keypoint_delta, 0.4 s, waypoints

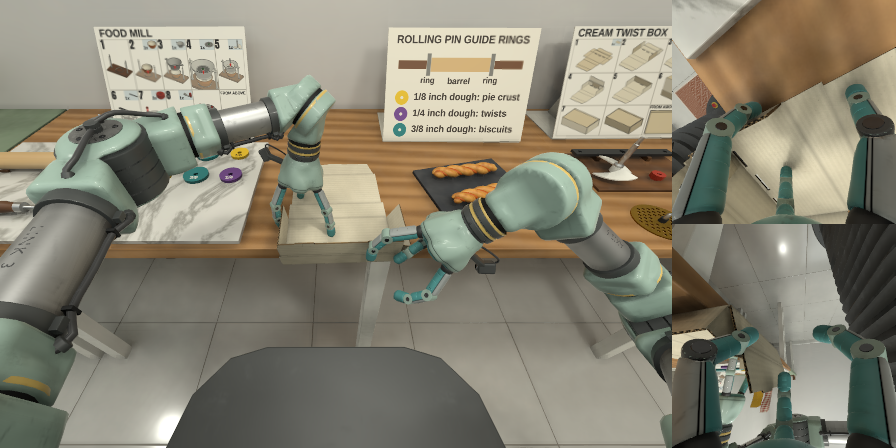R 96 404 276, -64 77 5, -51 -37 -78, 71, tips 0 -41 146, 39 23 147, -38 23 146. L -84 441 440, -16 98 -9, -2 9 100, 119, tips 0 82 147, 33 -19 153, -74 -39 146. Base. Head 0 46. Camera 464, 0 73 68, 100 0 0

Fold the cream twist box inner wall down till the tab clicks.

R531507525501502503497499496t500495500i500500500m500500500 L503508500494498482494499513t500497501i494504498m506503502 B500500500 E500500
